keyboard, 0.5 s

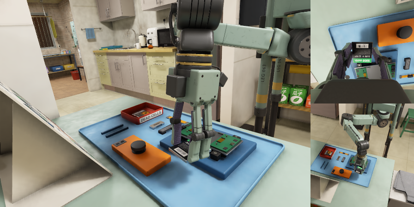R 44 206 326, -13 99 -9, -51 1 86, 56. Base. Camera 290, -3 34 94, 100 9 0

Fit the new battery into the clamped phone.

> d25 r12 w33 k1 q36 x4
